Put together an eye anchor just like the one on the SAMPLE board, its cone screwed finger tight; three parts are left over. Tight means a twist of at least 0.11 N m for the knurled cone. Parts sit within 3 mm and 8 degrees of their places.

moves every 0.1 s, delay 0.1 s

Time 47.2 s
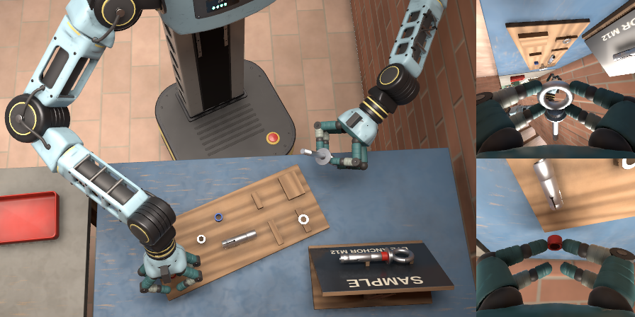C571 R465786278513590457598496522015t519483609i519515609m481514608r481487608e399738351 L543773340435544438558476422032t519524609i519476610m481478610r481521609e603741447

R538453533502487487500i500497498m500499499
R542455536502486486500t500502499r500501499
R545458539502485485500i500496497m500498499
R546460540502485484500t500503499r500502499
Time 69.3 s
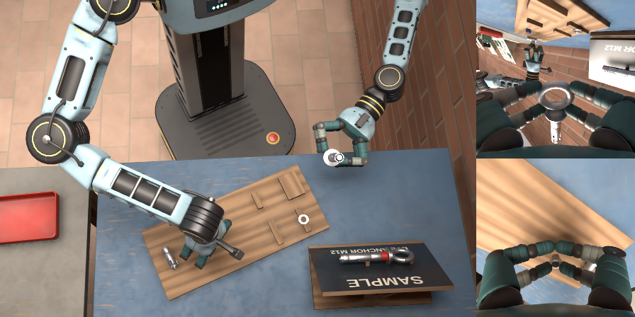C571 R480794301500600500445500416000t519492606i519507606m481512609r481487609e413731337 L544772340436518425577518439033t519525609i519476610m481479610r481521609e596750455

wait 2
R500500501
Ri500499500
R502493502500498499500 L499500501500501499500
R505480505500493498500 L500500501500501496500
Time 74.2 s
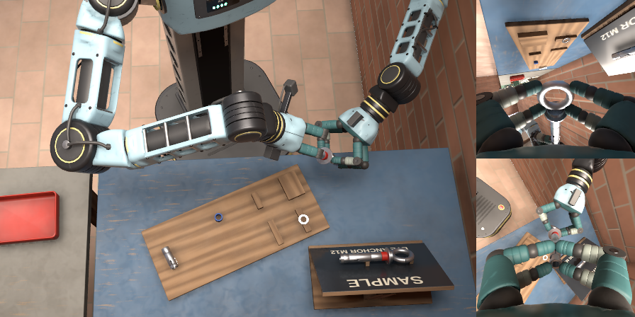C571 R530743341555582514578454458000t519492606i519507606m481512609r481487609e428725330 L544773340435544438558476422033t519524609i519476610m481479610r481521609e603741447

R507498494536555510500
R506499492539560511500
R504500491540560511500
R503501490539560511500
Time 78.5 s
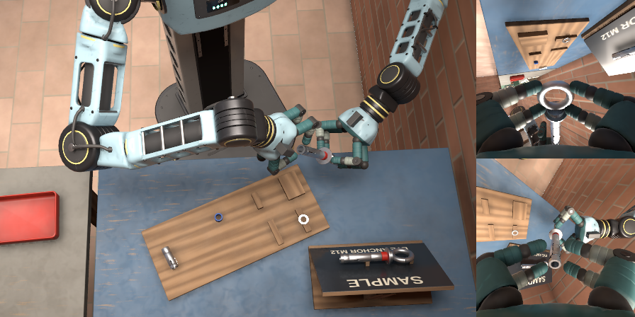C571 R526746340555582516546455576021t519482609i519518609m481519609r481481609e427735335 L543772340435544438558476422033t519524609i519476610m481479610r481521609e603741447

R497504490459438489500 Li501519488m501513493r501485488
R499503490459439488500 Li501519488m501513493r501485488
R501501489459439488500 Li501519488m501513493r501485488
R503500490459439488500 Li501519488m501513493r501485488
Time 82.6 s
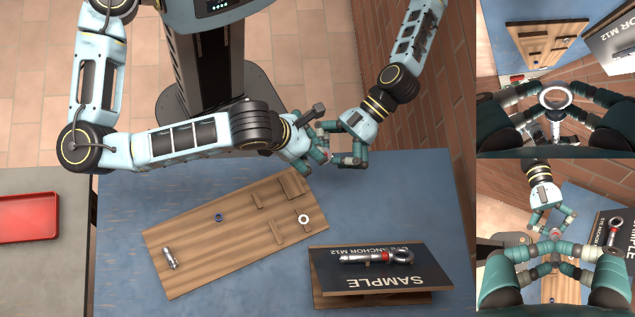C571 R532743337554582517526503403000t519492607i519506606m481512609r481487609e431726330 L543773340435544438558476422033t519524609i519476610m481479610r481521609e603741447

R500503490540561512500i500504503r500504500 Li501519488m501513493r501485488
R497505490539561512500m500496499 Li501519488m501513493r501485488
R496506491539561512500r500505499 Li501519488m501513493r501485488
R494507493539561511500m500495498 Li501519488m501513492r501485488
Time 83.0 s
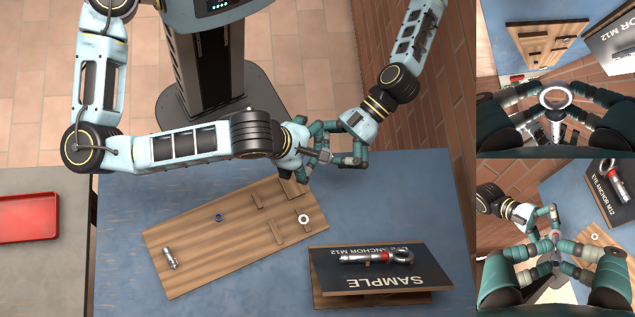C571 R532743334555582516457544421003t519490609i519510609m481512610r481488610e431728331 L544773340435544438558476422033t519525609i519476610m481479610r481521609e603741447

R492508495540561511500r500505498 Li501519488m501513492r501485488
R491508497540560511500m500494497r500506498 Li501519488m501513493r501485488
R490508499540560512500 Li501519488m501513493r501485488
R490508502540560512500m500493497r500506497 Li501519488m501513493r501485488
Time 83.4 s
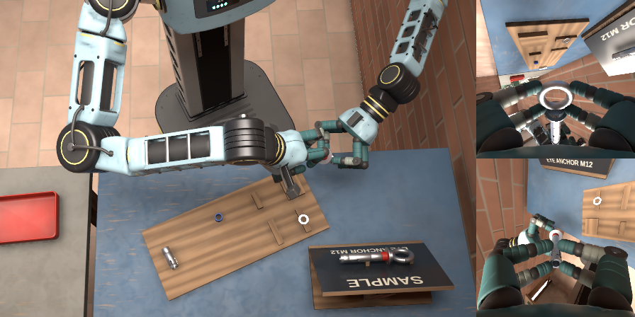C571 R529746332555582516417556503004t519490609i519510609m481513611r481488611e429730332 L543773340435544438558476422033t519525609i519476610m481479610r481521609e603741447

R490508504539561512500m500493496r500507496 Li501519488m501513492r501485488
R491507506539561512500m500492496 Li501519488m501513492r501485488
R492506508540560512500m500492495 Li501519488m502513493r501485488
R493505510540560512500r500508495 Li501519488m502513493r501485488
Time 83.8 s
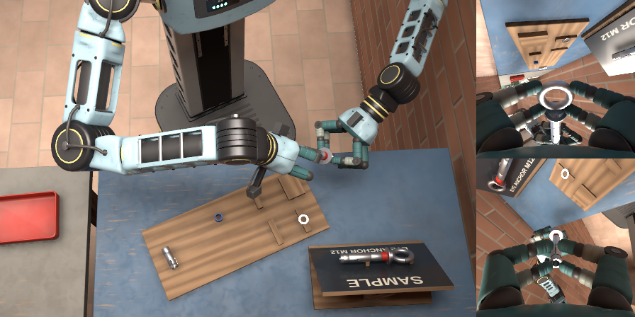C571 R526747333555582515434531569004t519490609i519510609m481512611r481488611e426732333 L543773340435544438558476422033t519525609i519476610m481479610r481521609e603741447

R495504512540560512500m500491494 Li501519488m502513493r501485488
R496502513540560512500r500508494 Li501519488m502513493r501485488
R498501513540560512500m500490494r500509494 Li501519488m502513493r501485488
R501499513540560512500r500509493 Li501519488m502513493r501485488
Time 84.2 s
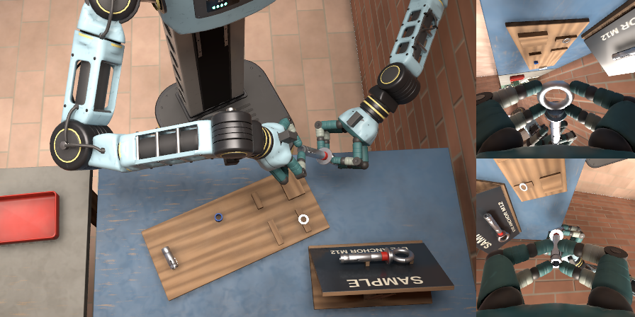C571 R525748337555582515495485599004t519490609i519510609m481512610r481488611e425734335 L543773340435544438558476422033t519525609i519476610m481479610r481521609e603741447

R503498512540560512500m500490493 Li501519488m502513493r501485488
R505497511541560512500m500489493r500510492 Li501519488m502513493r501485488
R506497510539557511500 Li501519488m502513493r501485488
R504498507528541508500m500489493r500511492 Li501519488m502513493r501485488
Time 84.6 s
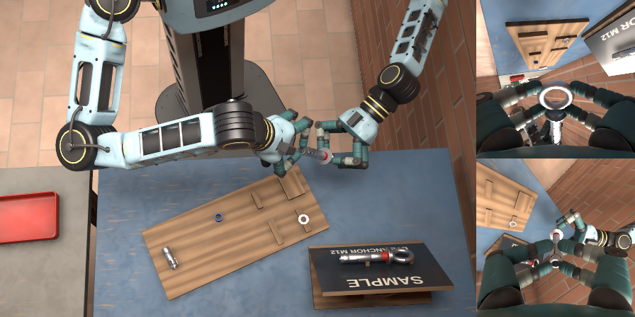C571 R526746340555582516558449563004t519490609i519510609m481512610r481488611e428736335 L544773340435544438558476422033t519525609i519476610m481479610r481521609e603741447

R503499504515523505500m500489492 Li501519488m502513493r501485488
R501501502505508502500m500488492r500511491 Li501519488m502513492r501485488
Rr500512491 Li501519488m502513492r501485488
Rr500512490 Li501519488m502513493r501485488
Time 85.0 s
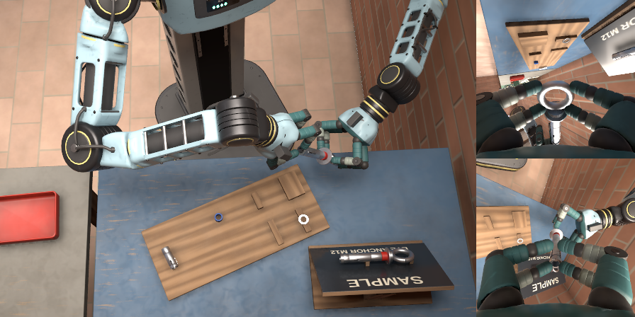C571 R527746341554582516572445543004t519490609i519510609m481512610r481488610e429736335 L543773340435544438558476422033t519525609i519476610m481479610r481521609e603741447

Rm500487491 Li501519488m502513493r501485488
Rt500491500i500509500m500496492r500504491 Li501519488m502513493r501485488
Rm500497492r500503491 Li501519488m502513493r501485488
Ri500507500m500499493r500502491 Li501519488m502513492r501485488
Rm500500496r500502494 L500500501i501519488m502513492r501485488
R499499501i500501500r500501496 Li501519488m502513492r501485488
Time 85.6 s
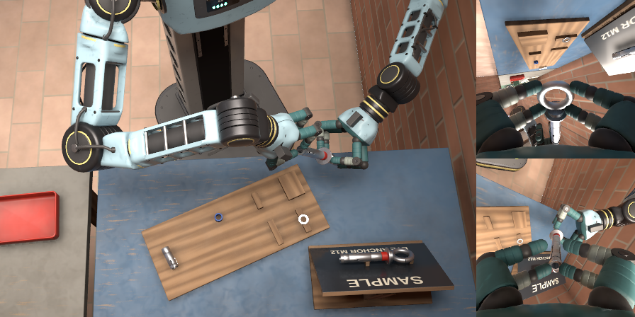C571 R527746341554583516571445543020t519481609i519518609m481512604r481488603e429736335 L543772340435544438558476422033t519524609i519476610m481479610r481521609e603741447

Rm500503502r500496503 Li501519488m502513493r501485488
R497500500493489498500m500506505r500494506 Li501519488m502513493r501485488
R495502497481471494500m500506505r500494506 Li501519488m502513493r501485488
R493503495470454490500r500496504 Li501519488m502513492r501485488
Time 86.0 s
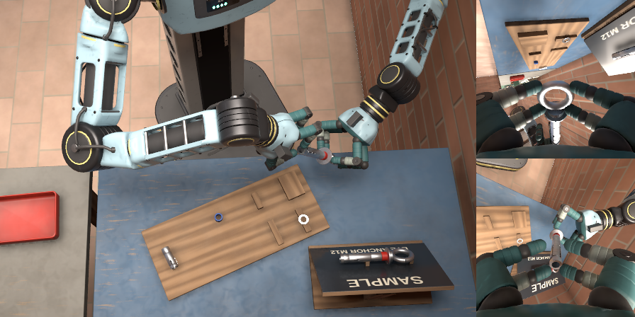C571 R527746341554583516568446549021t519481609i519518609m481515606r481485606e428736335 L543772340435544438558476422033t519524609i519476610m481479610r481521609e603741447

R493504492463444488500 Li501519487m502513492r501485488
R495504491460441488500 Li501519487m502513492r501485488
R497504490460440488500 Li501519488m502513493r501485488
R500503490459440489500 Li501519488m502513493r501485488
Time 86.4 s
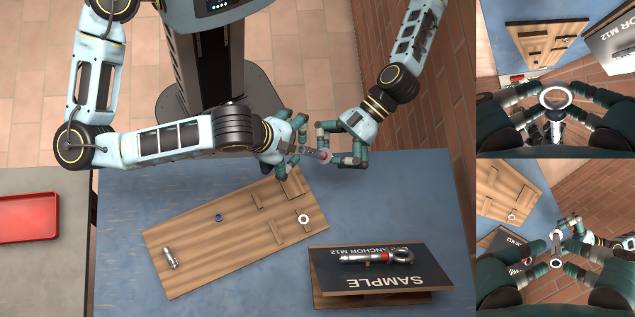C571 R525747338555582516516471594021t519481609i519518609m481518609r481482609e425734335 L543772340435544438558476422033t519524609i519476610m481479610r481521609e603741447

R501501490459439489500e502496497 Li501519487m502513492r501485488
R503499490459439488500 Li501519487m502513492r501485488
R505498491460439488500 Li501519487m502513492r501485488
R507497493460440488500 Li501519488m502513493r501485488
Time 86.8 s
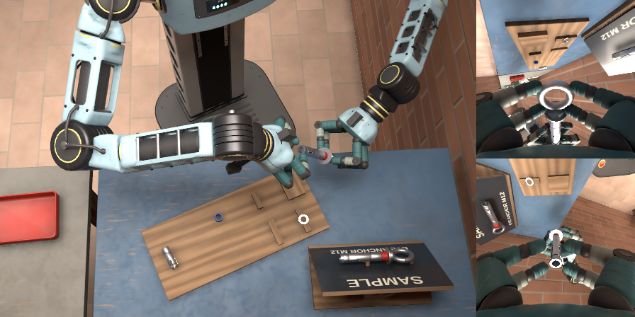C571 R526748334555582516449517584021t519481609i519518609m481518609r481482609e426732334 L543772340435544438558476422033t519524609i519476610m481479610r481521609e603741447

R508496494460440488500 Li501519488m502513493r501485488
R509495497460440488500 Li501519487m502513492r501485488
R509494499460440488500 Li501519487m502513492r501485488
R509494501459440488500 Li501519487m502513492r501485488
